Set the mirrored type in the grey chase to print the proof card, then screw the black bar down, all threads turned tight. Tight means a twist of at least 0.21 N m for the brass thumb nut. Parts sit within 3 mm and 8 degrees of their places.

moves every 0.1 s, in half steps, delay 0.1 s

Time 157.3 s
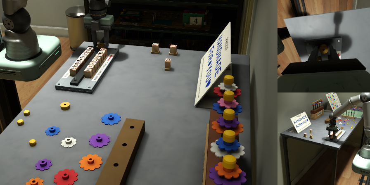C533 R457660590500600500600500494038e388548611

R500500500500392500500
R500500500500392500500
R500500500500392500500
R500500500500392500500
R500500500500392500500
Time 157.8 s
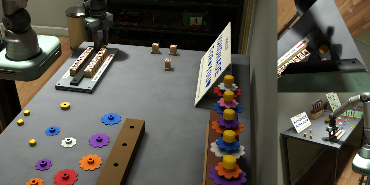C533 R457660590500600500556500583038e387548610

R500500500500392500500
R500500500500390500500
R500500500500390500500
R500500500500392500500
R500500500500392500500
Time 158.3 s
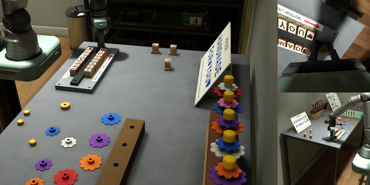C533 R457660589500600500456500590038e387548608

R500500500500392500500
R500500500500392500500
R500500500500392500500
R500500500500392500500
R500500500500390500500
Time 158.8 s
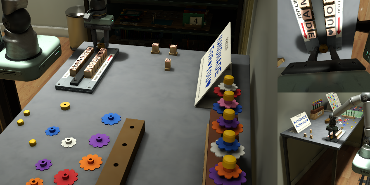C533 R457660590500600500402500519038e386548607

R500500500500392500500
R500500500500392500500
R500500500500390500500
R500500500500398500500
R500500500500428500500
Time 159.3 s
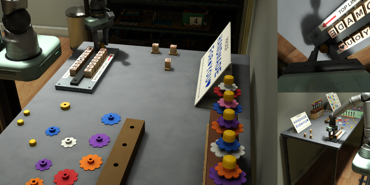C533 R457660589500600500434500425038e386548605

R500500500500462500494e495502491
R500500500500484500500
hold
R500500500500500500494
hold
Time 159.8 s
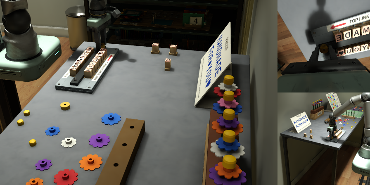C533 R457660589500600500457499410029e385548604

R500500500502500499494
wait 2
R501500502500508500500
R501500502500548500500
R500500500500588500500
R500500500500604500500
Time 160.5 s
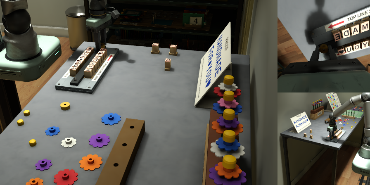C533 R457660589500600500436500423029e386548605

R500500500500608500500
R500500500500610500500
R500500500500608500500
R500500500500608500500
R500500500500610500500
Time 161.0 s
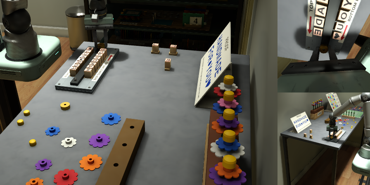C533 R457660589500600500401500516029e386548607

R500500500500610500500
R500500500500608500500
R500500500500608500500
R500500500500608500500
R500500500500610500500
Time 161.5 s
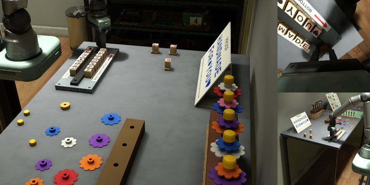C533 R457661589500600500464500593029e387548608

R500500500500610500500
R500500500500608500500
R500500500500608500500
R500500500500608500500
R500500500500608500500
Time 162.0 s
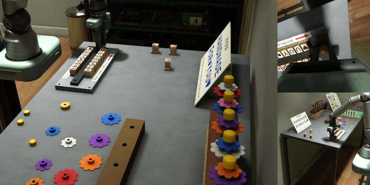C533 R457661589500600500562500578029e387548610

R500500500500608500500
R500500500500610500500
R500500500500608500500
R500500500500608500500
R500500500500608500500
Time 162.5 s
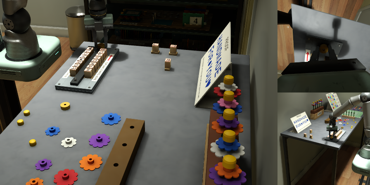C533 R457661589500600500599500486029e388548612

R501500502500608500500
R501500502500608500500
R500500500500604500500
R500500500500574500500
R500500500500538500500
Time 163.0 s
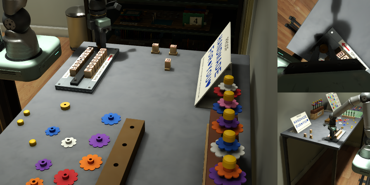C533 R457661589500600500543500410029e388548613

R501500502500514500500
hold
hold
R500500500500530500500
R500500500502554499500
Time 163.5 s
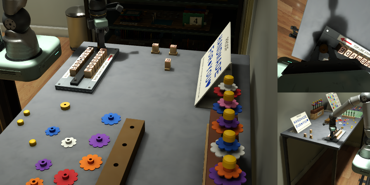C533 R457661589500600500530500405029e388548613

R500500500502538499500
hold
hold
R501500502500500500510
R501500502500500500509
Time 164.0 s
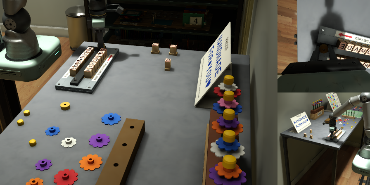C533 R457661589500600500507500400029e388548613

hold
hold
R499500498500492500500
R500500500500454500500
R500500500500414500500
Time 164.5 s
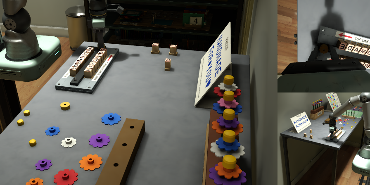C533 R457661589500600500514500401038e388548613

R500500500500396500500
R500500500500392500500
R500500500500392500500
R500500500500392500500
R500500500500394500500
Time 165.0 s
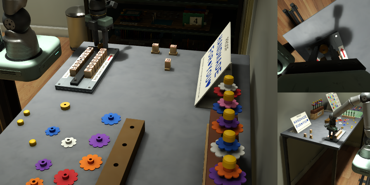C533 R457661589500600500591500458038e388548612

R500500500500394500500
R500500500500392500500
R500500500500392500500
R500500500500392500500
R500500500498394501500
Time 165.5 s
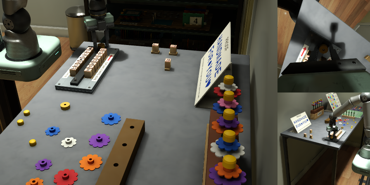C533 R457661589500600500583500556038e387548611

R500500500498394501500
R500500500500392500500e497500487
R500500500500392500500
R499500498500394500500
R500500500500392500500
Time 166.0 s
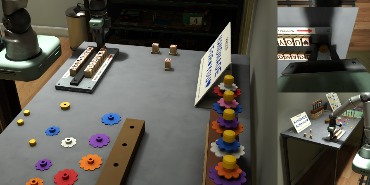C533 R457661589500600500506500600038e387548609

R500500500500398500500
R500500500500428500500
R500500500500462500494
R500500500500484500500
R500500500500496500494
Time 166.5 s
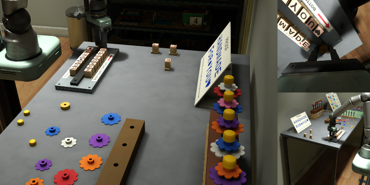C533 R457661589500600500435500576032e386548608

hold
R500500500500508500500
R500500500500544500500
R500500500500584500494
R500500500500600500500
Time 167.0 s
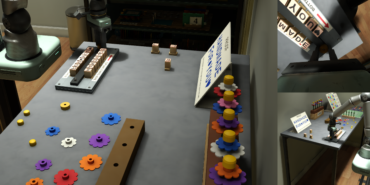C533 R457661589500600500453500588030e387548608

R500500500500604500500
R500500500500604500500
R500500500500604500500
R500500500500602500500
R500500500500602500500
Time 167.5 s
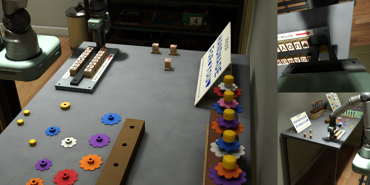C533 R457661589500600500548500588030e387548610

R500500500500604500500
R500500500500604500500
R500500500500604500500
R500500500500598500500
R501500502500570500500
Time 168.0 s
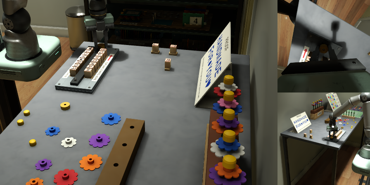C533 R457661589500600500600500509030e388548611

R501500502500536500500
R500500500500514500500
hold
hold
R501500502502530499500
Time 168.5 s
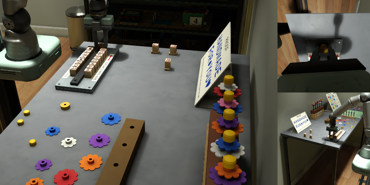C533 R457661589500600500599500483030e388548611

R501500502502554499500
R501500502500540500500
hold
R500500500
hold
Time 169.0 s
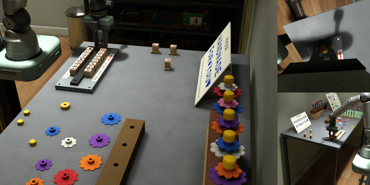C533 R457661590500600500591500459030e388548612

R500500500500508500500
R500500500500532500500
R500500500500552500500
R499500498500540500500
hold
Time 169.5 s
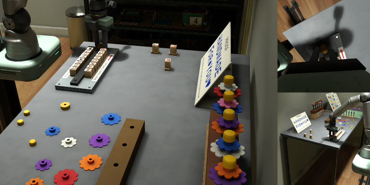C533 R457661589500600500581500441030e388548612

hold
R500500500500500500504
hold
R500500500500516500500
R500500500500544500500
R500500500500548500500
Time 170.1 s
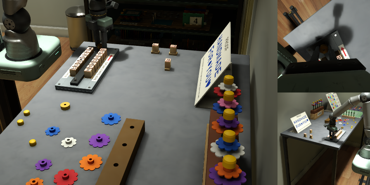C533 R457661589500600500574500433028e388548612

hold
R500500500500510500500
hold
hold
R500500500500506500510
hold
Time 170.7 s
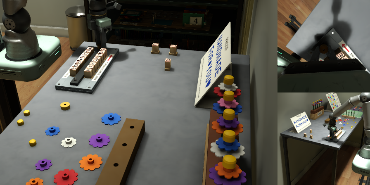C533 R457661589500600500560500420031e388548612

hold
hold
R500492500
R500476500
R498470494500494500507
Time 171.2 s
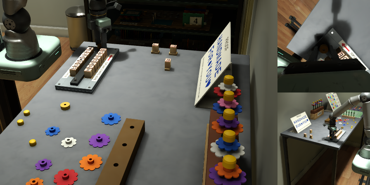C533 R457659589500600500558500418038e387547613

R494476482500486500500
R490484455500464500500
R483488419500436500500
R476494394500416500500
R473498384500406500500
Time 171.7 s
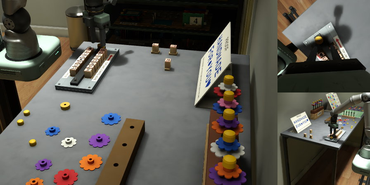C533 R455654579500600500578500438045e385547611

R474498381500402500500
R475500380500400500500
R474500381498400501500e514516443
R472500380498400501500
R473500377499400498500
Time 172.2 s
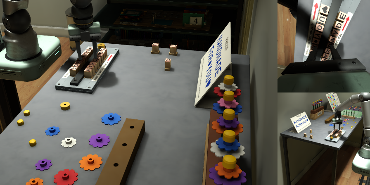C533 R447654543500600500594500534045e390551595

R475502380499400498500
R474500381498400501500
R472500380498400501500
R475504386499404498500
R476510394499412498500
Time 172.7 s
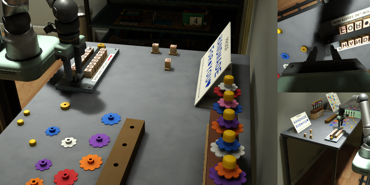C533 R439654510500600500527500596045e391560575

R481514413500428500500
R488516439498448501500
R493512465497470500500
R497506487499488498500
R499504496500496500500
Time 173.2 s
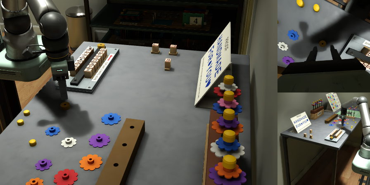C533 R435657492500600500477500597045e391567564

hold
hold
hold
R500522500
R500542500
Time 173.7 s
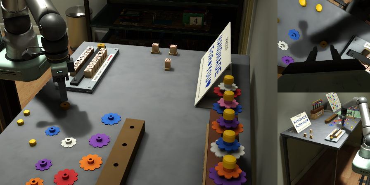C533 R435659492500600500476500597045e391567563

R500548500
R500542500
R500528500
R500514500500500500460
R500504500500500500460
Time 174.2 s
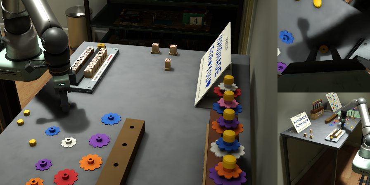C533 R435668492500600500476500597042e392570560

R500500500500500500460
R500500500500500500490
R500498500500500500490
R500482500500500500490
R500464500
R499452506500490500500
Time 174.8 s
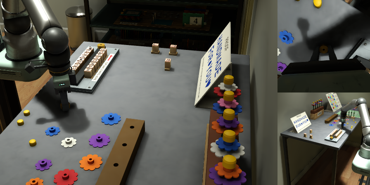C533 R435666491500600500476500597028e392569562

R501448512500478500500
R504452528500454500500
R506464541500430500500
R508478549500416500500
R508490552500412500500
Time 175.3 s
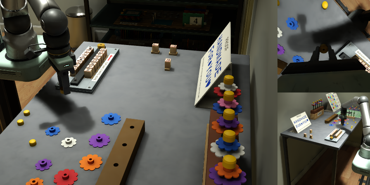C533 R436654498500600500438500578028e387562568

R509496554500410500500
R508498552500410500500
R508500552500410500500
R508502552502410499500
R507504548502416499500
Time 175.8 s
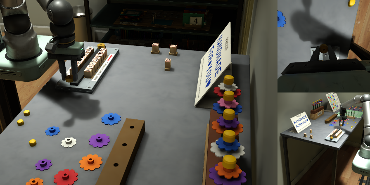C533 R439654513500600500400500503028e381558574

R507508542500426500500
R506510534500444500500
R503510520500464500500
R500506510500482500500
R501504504
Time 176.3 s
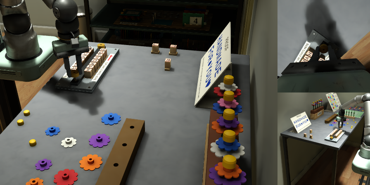C533 R440656522500600500413500451028e379556576

hold
R500500500500500500500
hold
hold
R500506500
R499512498
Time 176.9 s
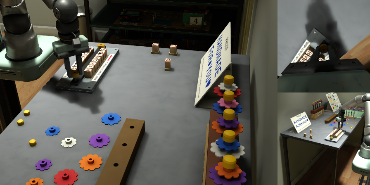C533 R440656523500600500413500450028e380556576

R499516498
R500514500
R501512502
R500510500
R500506500
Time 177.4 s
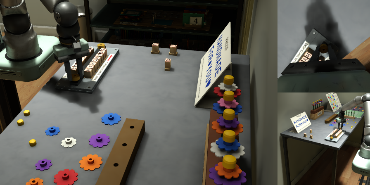C533 R440660522500600500413500450028e380557575

R500502500
hold
hold
R500502500500546500504
R500502500500594500500
R500502500500610500500
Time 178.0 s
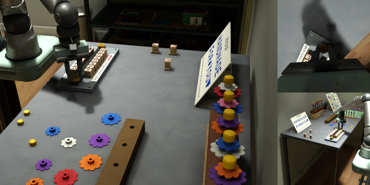C533 R440660523500600500401500483028e382557576

R500502500500610500500
R500502500500610500500
R500502500500610500500
R500502500500610500500e512498509
R500502500500610500500
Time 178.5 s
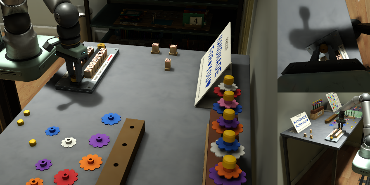C533 R440660522500600500436500577028e387556580

R498502501500612500500
R498502501500610500500
R498502501500610500500
R498502501500610500500
R498502501500610500500
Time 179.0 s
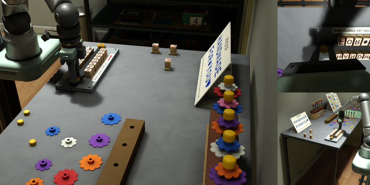C533 R440660522500600500526500597028e390556582

R498502501500610500500
R498502501500610500500
R498502501500610500500
R500502503500612500500
R500502503500610500500
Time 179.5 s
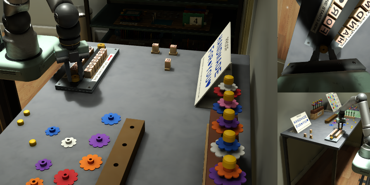C533 R440660522500600500599500514028e396556587

R500502503500610500500
R501502502500610500500
R501502502500610500500
R501502502500610500500
R501502502500610500500
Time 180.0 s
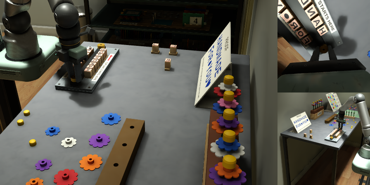C533 R440660522500600500561500421028e401556590

R501502502500610500500e513502510
R501502502500610500500
R500502500500610500500
R500502500500610500500
R500502500500604500500
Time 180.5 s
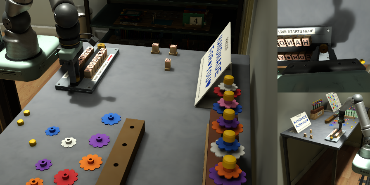C533 R440660522500600500461500408028e405558594

R500502500500572500500
R500502500500538500500
R500502500500516500500
hold
hold
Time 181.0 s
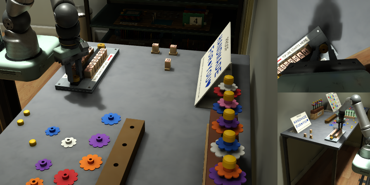C533 R440660523500600500430500428028e408558595

R500502500500500500510
hold
hold
hold
R500500500500492500500
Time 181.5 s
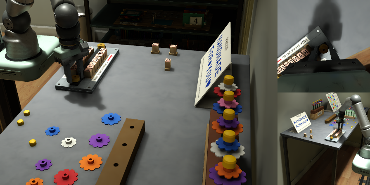C533 R440661523500600500430500429038e408558595

R500498500500452500500
R500498500500410500500
R500498500500392500500
R502500499500390500500
R502500499500390500500
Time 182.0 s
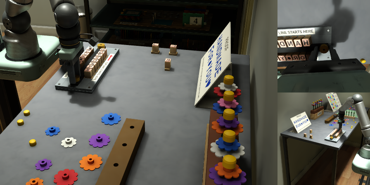C533 R440660523500600500500500400038e403557592

R500500500500390500500
R500500500500390500500
R500500500500390500500
R500500500500390500500
R498500501502390499500
